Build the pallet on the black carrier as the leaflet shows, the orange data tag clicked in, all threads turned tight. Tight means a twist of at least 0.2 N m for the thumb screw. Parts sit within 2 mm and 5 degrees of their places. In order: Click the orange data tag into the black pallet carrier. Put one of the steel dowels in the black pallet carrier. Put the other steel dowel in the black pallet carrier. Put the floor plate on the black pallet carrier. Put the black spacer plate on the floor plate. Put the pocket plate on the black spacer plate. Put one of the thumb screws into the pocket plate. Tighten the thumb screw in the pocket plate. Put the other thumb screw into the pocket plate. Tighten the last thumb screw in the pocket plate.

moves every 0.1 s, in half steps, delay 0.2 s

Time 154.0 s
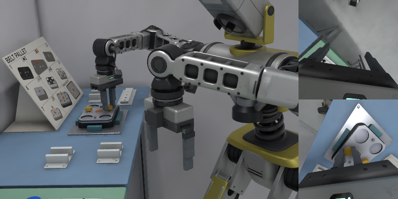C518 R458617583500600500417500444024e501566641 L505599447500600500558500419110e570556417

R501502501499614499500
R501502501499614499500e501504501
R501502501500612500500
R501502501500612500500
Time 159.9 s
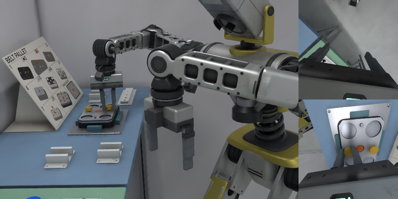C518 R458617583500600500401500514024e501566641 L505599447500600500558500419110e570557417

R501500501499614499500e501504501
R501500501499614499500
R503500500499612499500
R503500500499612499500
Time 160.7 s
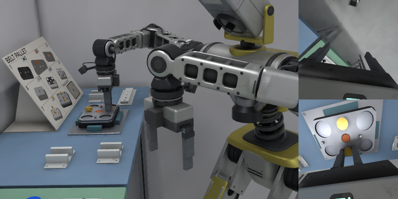C518 R458617583499600500524500597024e501565641 L505599447500600500558500419110e570557417

R504500498499612499500
R503500497497612500500
R503500497497612500500
R503500497497604500500
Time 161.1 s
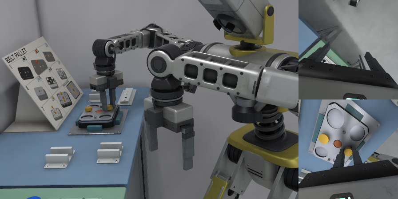C518 R458617583500600501588500547024e501564641 L505599447500600500558500419110e570557417

R503500497497566500500
R501500496497524500500
hold
hold
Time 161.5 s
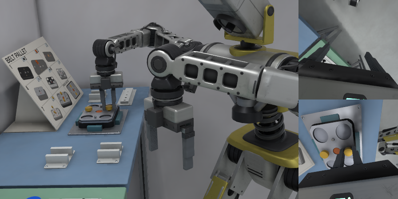C518 R458617583500600500600500498024e501564641 L505599447500600500558500419110e570557417

R501500496500452500510e499508501
R501500496500406500500
R501500499499388501500
R500500500499388501500
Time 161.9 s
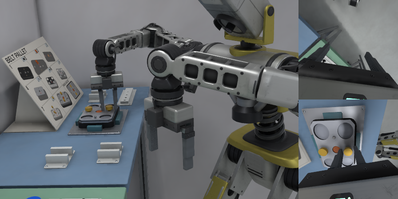C518 R458617583500600500595500531034e501565641 L505599447500600500558500419110e570557417

R500500500500388500500
R500500500500388500500e499510501
R500500500500388500500
R500500500500386500500
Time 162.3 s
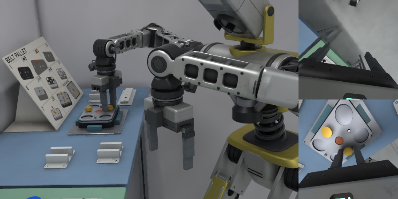C518 R458617583500600500540500591034e501565641 L505599447500600500558500419110e570556417

R500502500500386500500
R500500500500388500500
R500498500501388501500
R500500500501388501500
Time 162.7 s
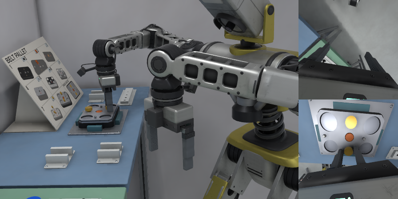C518 R458618583500600499459501591034e501565641 L505599447500600500558500419110e570556417

R500500500500388500500
R500500500500388500500e500506500
R500500500500388500500
R500500500500388500500
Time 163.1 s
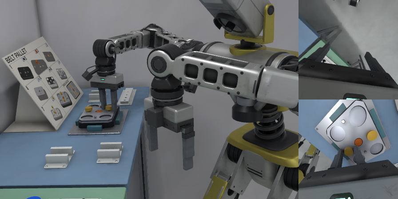C518 R458617583500600500408500540034e501565641 L505599447500600500558500419110e570556417

R500500500500388500500
R500500500500388500500
R500500500500388500500e499504499
R500500500500388500500
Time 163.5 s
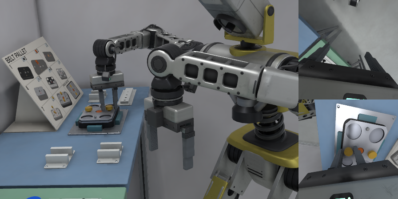C518 R458617583500600500414500450034e501565641 L505599447500600500558500419110e570557417

R500500500500386500500
R500500500500386500500
R500500500500388500500e499508501
R499500501500404500484
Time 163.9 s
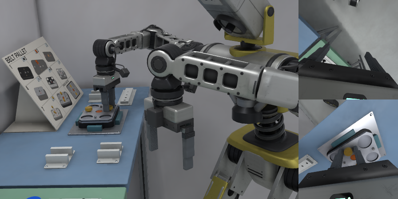C518 R458617583500600500480500402034e501566641 L505599447500600500558500419110e570557417

R499500499500480500500
R501502499500564500500
R500502500500604500500
R500502500500614500492
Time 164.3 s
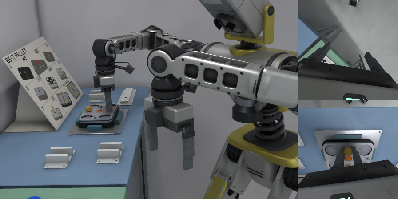C518 R458617583500600500497500400024e501567641 L505599447500600500558500419110e570556417

R500502500500614500500
R500502500500614500500
R500502500499612499500e500504500
R500502500499612499500
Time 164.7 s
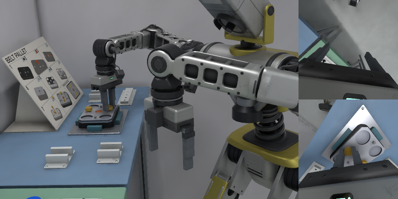C518 R458617583500600500424500436023e501565641 L505599447500600500558500419110e570556417

R500502500500612500500
R500502500500612500500
R500502500500614500500
R501502499499614499500
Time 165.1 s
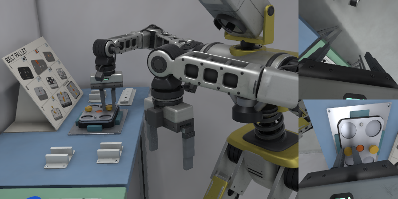C518 R458617583500600500401500513023e501566641 L505599447500600500558500419110e570557417

R503502500499612499500e501504501
R503502500499612499500
R503502500499612499500
R501502499499612499500
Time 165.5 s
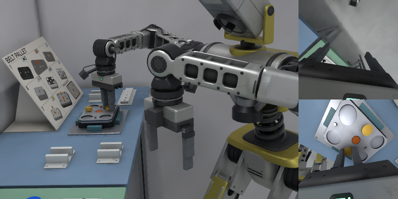C518 R458617583499600500444500583023e501566641 L505599447500600500558500419110e570556417

R501502499499612499500
R501502499499612499500
R501502499499612499500
R501502499499612499500e500500500
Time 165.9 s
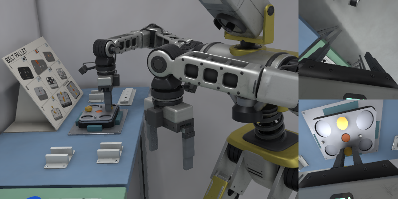C518 R458617583499600500513500599023e501565641 L505599447500600500558500419110e570556417

R501502499499614499500
R501502499497614500500
R501502499497612500500e504504504
R501502499499604499500
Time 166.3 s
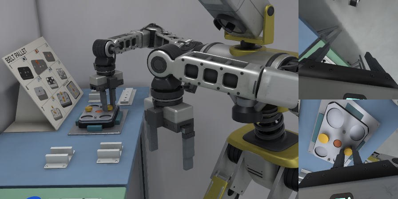C518 R458617583500600500588500547023e501564641 L505599447500600500558500419110e570557417

R501502499500566500500
R501502499500524500500
hold
hold
